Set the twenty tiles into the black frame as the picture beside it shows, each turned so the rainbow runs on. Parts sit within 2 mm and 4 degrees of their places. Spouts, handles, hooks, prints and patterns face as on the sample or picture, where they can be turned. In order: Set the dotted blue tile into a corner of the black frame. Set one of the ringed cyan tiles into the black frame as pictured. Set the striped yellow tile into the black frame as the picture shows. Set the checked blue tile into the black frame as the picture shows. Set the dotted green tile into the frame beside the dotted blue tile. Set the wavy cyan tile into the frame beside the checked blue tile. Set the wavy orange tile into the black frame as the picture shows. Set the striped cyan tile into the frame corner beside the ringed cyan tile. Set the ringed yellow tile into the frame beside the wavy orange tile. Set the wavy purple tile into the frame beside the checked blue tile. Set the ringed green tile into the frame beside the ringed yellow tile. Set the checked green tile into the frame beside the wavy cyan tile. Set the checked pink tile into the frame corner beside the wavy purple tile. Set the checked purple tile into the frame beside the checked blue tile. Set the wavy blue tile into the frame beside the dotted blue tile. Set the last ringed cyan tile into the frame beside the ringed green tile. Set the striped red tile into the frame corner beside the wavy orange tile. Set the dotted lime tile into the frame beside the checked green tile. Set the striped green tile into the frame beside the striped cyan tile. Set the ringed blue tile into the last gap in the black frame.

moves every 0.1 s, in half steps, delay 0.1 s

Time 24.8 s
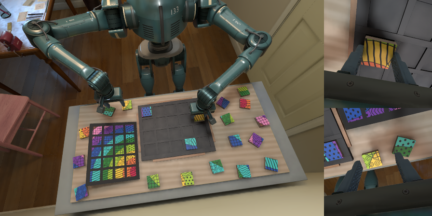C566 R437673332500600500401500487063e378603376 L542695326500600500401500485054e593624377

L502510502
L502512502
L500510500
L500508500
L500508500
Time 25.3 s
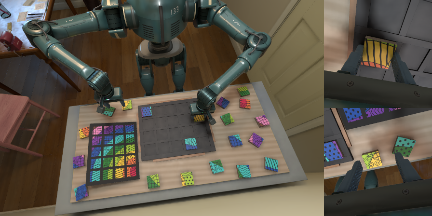C566 R437673332500600500401500487063e378603376 L542698326500600500401500485054e593624377

L500506500
hold
hold
L500500500
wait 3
L500500500500500500510
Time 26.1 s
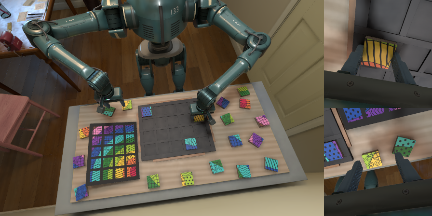C566 R437673332500600500401500487063e378603376 L542698326500600500401500485054e593625377

L500500500500500500503
L500498500
L500488500
L500478500
L500468500
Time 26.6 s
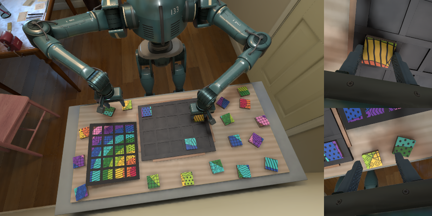C566 R437673332500600500401500487063e378603376 L542697326500600500401500485057e593624377

L500460500500500500507
L500450500
L500446500
L500450500
L500462500
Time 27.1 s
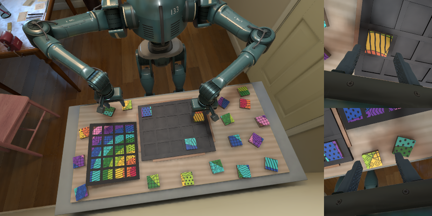C566 R437673332500600500401500487063e378603376 L542685326499600500401499485064e594620378

L500480500
hold
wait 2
B500502493
B500507477
B500513459
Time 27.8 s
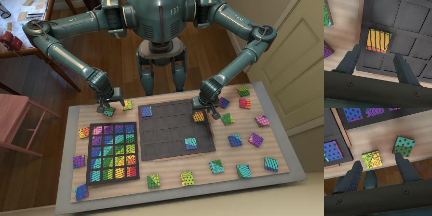C566 R436673332500600500401500487063e378603377 L541681326499600500401499486064e594617378

B500517445
B501519436
B501520434
B501518439
R500500500 B500515451
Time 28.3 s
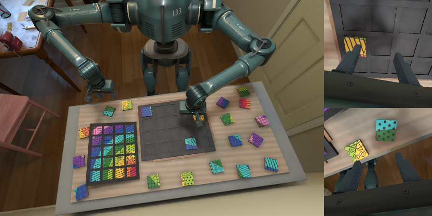C566 R424673345500600500400500507063e375603400 L526681318500600500400499505064e588617359

B500510467
B500504486
hold
hold
hold
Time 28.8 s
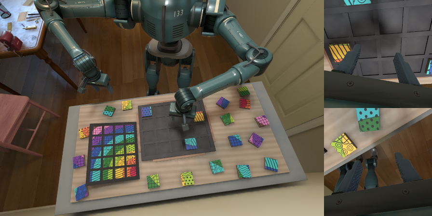C566 R418673353500600500401500517063e375603413 L517681316500600501401500515064e583617350

hold
L504500500500502500500
L512502497500508500500
L533506490500520500500
L557508484500532500500
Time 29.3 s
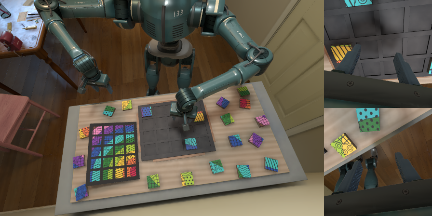C566 R418673353500600500401500517063e375603413 L519681315499600500402499519064e584617350

L584512476500544500500
L605514470502552498500
L619516466502556498500
L625516466500558498500
L627518465500558500500
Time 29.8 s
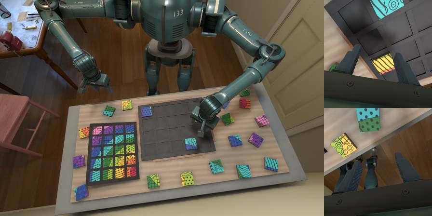C566 R418673353500600500401500517063e375603413 L544685309500600501419500558064e597620357

L627518463500558500500
L625522464502558498500
L621526466500558498500
L605530470500554498500e518506514
L588532474500548500500
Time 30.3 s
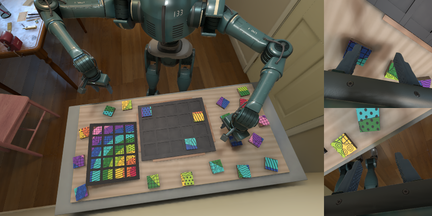C566 R418673353500600500401500517063e375603413 L577691300500600500458500591064e609623365

L556528482500536500500
L533522490500522498500
L514512496500510498500
L504506500500504500500
hold
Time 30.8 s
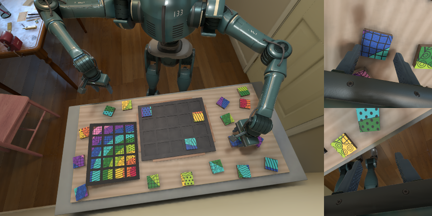C566 R418673353500600500401500517063e375603413 L588696297500600500479500598064e610625366

hold
L498502496
L495506493
L493508489
L493508491
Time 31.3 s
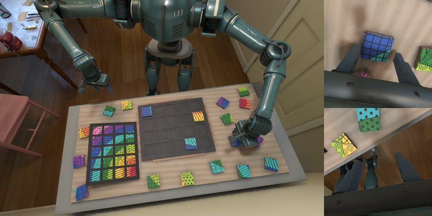C566 R418673353500600500401500517063e375603413 L587697296500600500480500598064e609626365

L495514494
L498518498500500500485
L500514500
hold
hold
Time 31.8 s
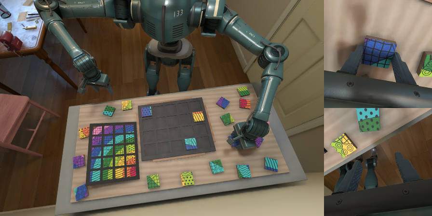C566 R418673353500600500401500517063e375603413 L586700295500600500479500598054e607627364

L500500500
R500500500500496500500 L500492500
R500502498500488500500 L500480500
R500504496500472500500 L496466500
R499508492500454500500 L488460501
R499510490500436500500 L470458501
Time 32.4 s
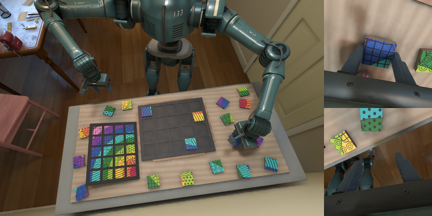C566 R418674352500600500400500503063e375603412 L586696295500600500479500598054e608626364

R501512488500424500500 L450462504
R500514486500418498500e505504487 L420472507500502500500
R498516484502416498500 L400484509
R498516484500416500500 L388494509500502500500
R500516482500416500500 L384500509500502500500
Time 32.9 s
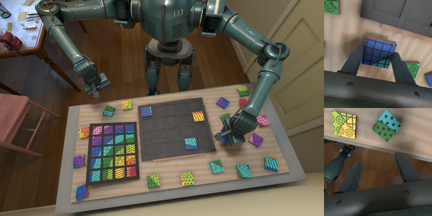C566 R418677349500600500422500438063e376605409 L568688296500600500480500598054e604622361

R498514482500414500500 L381502512500502500500
R498514484500414500500e507504487 L381500512500502500500e439494463
R498514484500416500500 L383500511e432490465
R500514484500416498500 L382498509498502500500e428494468
R500516484500416498500 L382500509
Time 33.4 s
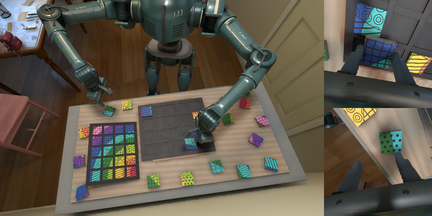C566 R418681344500600500486500401063e378607406 L536688299500600501482500598054e589622352

R500516484500414500500 L380500510500502500500
R498516484500414500500 L382500509500502502500
R498516484500414500500 L384500509
R498520484500416500500 L394504508498502500500
R500524486500416500500e508506485 L408508508
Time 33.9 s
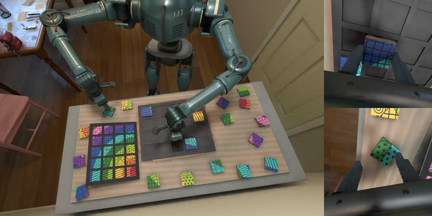C566 R418685340500600500559500419063e379610402 L506688301500600501483499599054e567623346

R498530486500422500500 L434516505
R501530490500432500500 L460524503
R501526492500452500500 L482524500
R500520496500470500500 L494520499
R500512498500486500500 L500512500
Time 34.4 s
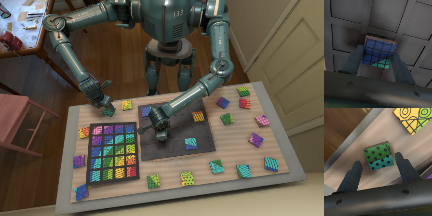C566 R418692337500600500593500464063e380613399 L493693302500600500484500599054e552626346

R500506500 L500506500
hold
R500500500500500500500
R500500500
hold
R500502500 L500500500
R500512496 L502508500
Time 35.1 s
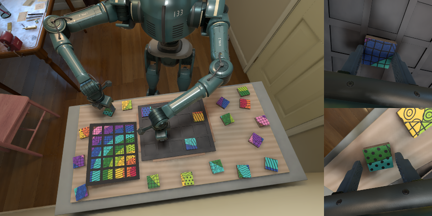C566 R418694337500600500595500468063e381614398 L493695302500600500484500599054e552627346

R499522492 L504514502
R499524494 L502516500
R498520498 L500510500
R498514500 L500508500
R500508500 L500510500
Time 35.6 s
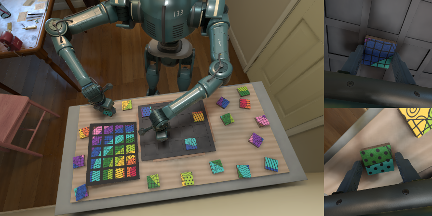C566 R417699336500600500595500468063e381616397 L493697302500600500484500599054e552628346

hold
R500500500
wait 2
R500500500500500500485 L500502500500500500510
L500502500500500500503
hold
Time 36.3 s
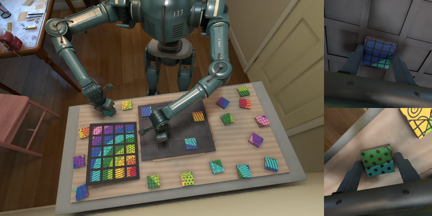C566 R417699336500600500595500468063e382617397 L493698302500600500484500599054e552629346

hold
hold
hold
R500494500 L500494500
R500484500 L500484500
R502472500 L506474499500498502500
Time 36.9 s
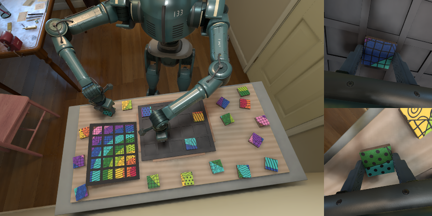C566 R417699336500600500595500468053e381617397 L493698302500600500484500599057e552628346

R506464499500502500500 L513468494500494502500
R518460500502510500500 L533472486498484504507
R536458500500520500500 L556482476497472508500
R558464499500530500500e520474480 L585492464497460512500
R580478499500538500500 L604496456496454515500
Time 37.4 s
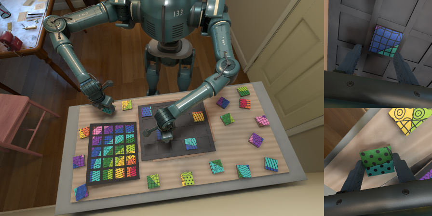C566 R421690336500600500592500462053e382613397 L500692299497600499473500596064e560625345

R595490501500542500500 L615498451494452515500
R601498501500542500500 L621500448493452513500
R603500500500544500500 L621502448491452513500
R605500500500546500500e562490447 L623500446489452511500
R605500500500544500500e567486450 L623500446489452511500
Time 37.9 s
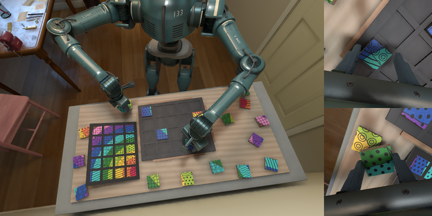C566 R445687336500600500572500431053e393609386 L530691287487599490435500576064e583626350

R605500500498544500500 L623500446489450509500
R604500498498546500500 L623502448487450510500
R604500498498546498500 L619500448487452508500
R597504501500542498500 L619500446487452506500
R587508500500540500500 L619500446484452504500e515502506
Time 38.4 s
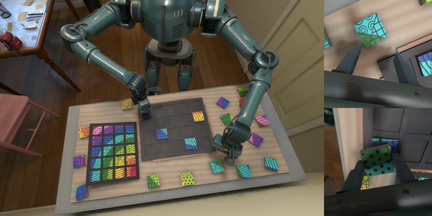C566 R472687336500600500539500408053e412608373 L562691273488596473409499541064e596628356

R568514498500534500500 L611506451484454504500e508500503
R546524499498526500500 L594510457486458502500e498504500
R524528499498516498500 L569514468490466501500e492510497
R510524501 L540518479492478501500e494516499
R502516500 L521514490496488498500e494510497
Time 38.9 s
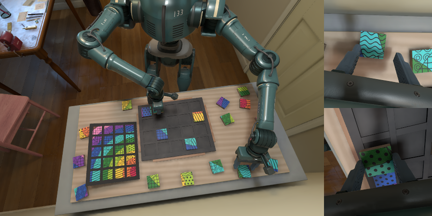C566 R488691337500600500513500401053e425610368 L589693262498592460400499503064e597629357

R500508500 L508508497498494498500
L502504500
hold
hold
hold
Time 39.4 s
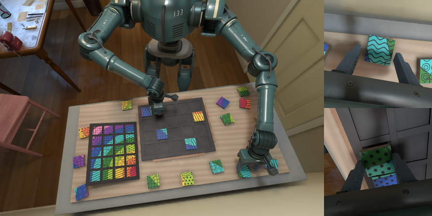C566 R489694337500600500513499401053e425611368 L591696261501591458400500496064e597630357

R500506498 L497502494
R502510496 L495506491
R502510496 L494510487
R500506498 L495510489
R500506500 L497514492
R500508500 L500518496
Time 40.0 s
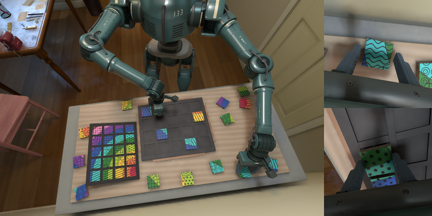C566 R489695336500600500513500401053e426613367 L590698258501591458400500497064e593632355

R500510500 L500514498
R500510500
L500500500
hold
hold
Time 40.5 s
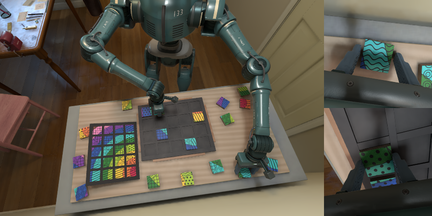C566 R489697336501600500513500401053e426614367 L590700258501591458400500497064e591633354

R500504500500500500510 L500500500500500500485
R500504500500500500503
hold
hold
R500494500 L500494500
R500482500 L500484500
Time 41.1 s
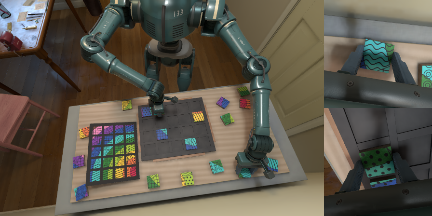C566 R489698336501600500513500401056e426614367 L590700258501591458400500497054e591633354

R496470498 L498472502500502500500
R488462497 L496464504500506500500
R471458491500498500507 L483462512500520500500
R448454484 L466462522500536500500
R425458478500496500500 L444470537502554500500
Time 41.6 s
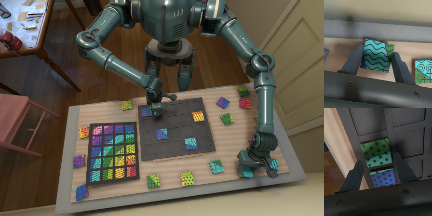C566 R486690335501600500514499401061e423610369 L589693259499591458400500503054e595630356

R406466472500494500500 L425482549502570500500
R396478470500494500500e437488531 L410494559502580500500
R389488466500494502500 L405500563502584500500
R389496466500494502500 L401502566502584500500
R389500466502494500500 L401502566502584502500
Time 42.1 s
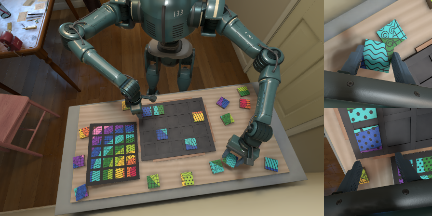C566 R462682328501600499518499402063e407606376 L569688271475591466420501561054e603629361

R388502466502494500500 L399502566502584502500
R389500466 L401500564502582500500
R389500466500496502500 L401502564500584498500
R389500466500494502500 L401502564500584500500
R389500466500494500500 L401502564502582500500e446500470
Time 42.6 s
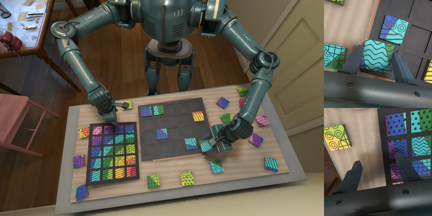C566 R433682319500600500523500403063e396610382 L543688288459591493484500599054e599631358

R389500466500494500500 L401500564502582500500
R392500468500494500500 L403498563500584498500
R394500468498494500500 L403500563500584498500
R402502469498494502500 L402500561500582498500
R414510473500494502500 L402500561502582500500
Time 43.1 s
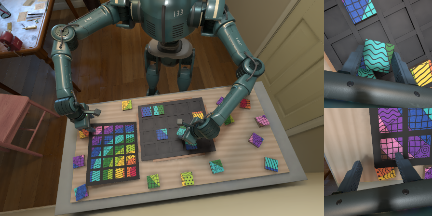C566 R404682310501600500528500404063e394615384 L517688304465591523556500583054e582632350

R437520479 L408502559502582500500
R460532486500498500500 L417506552500578498500
R479540492498498500500 L436512539500564498500
R492542497 L457522527500546500500
R498536498 L476528517500528500500
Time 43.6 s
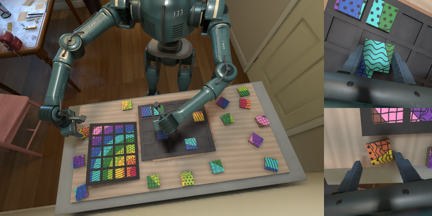C566 R389688306501600500531500405063e399622379 L494690318489591541596499528054e555632346

R502526498 L491524505
R502516500 L498516500
R500508500
L500504500500500500500
hold
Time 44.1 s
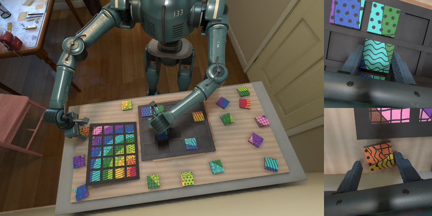C566 R389695305500600500531500405063e400625379 L491695320494591542599500516054e550635347

R502500500
hold
R500500500
R498504498 L500502500
R498514496 L498506502
